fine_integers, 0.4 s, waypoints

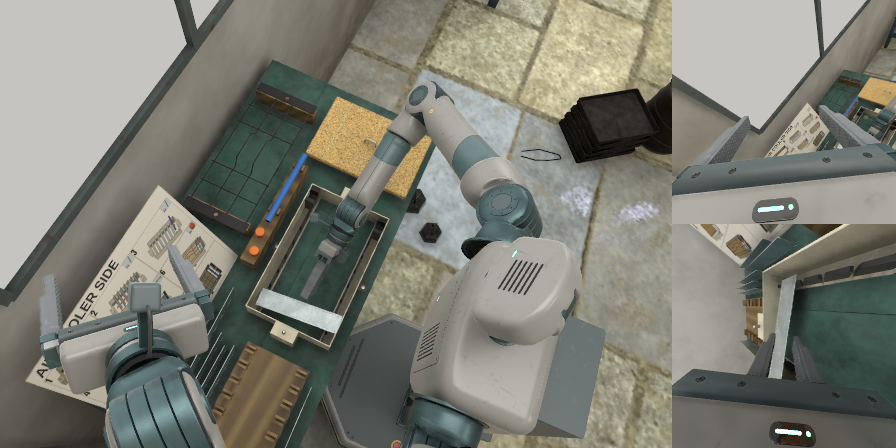R 414 -51 69, 12 83 -55, -13 -54 -83, 32. L 576 198 847, 66 -44 -61, -69 -68 -24, 128. Base. Camera 308 267 1460, 8 -36 -93, -92 -39 7
41406,-5070,6876,-21445,2103,-558,3200,57573,19811,84741,24437,-11907,13172,12800,0,0,0

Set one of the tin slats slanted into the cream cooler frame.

42059,-678,4621,-21446,2104,-555,3200,57576,19850,84736,24431,-11898,13172,12800,-4,2,2
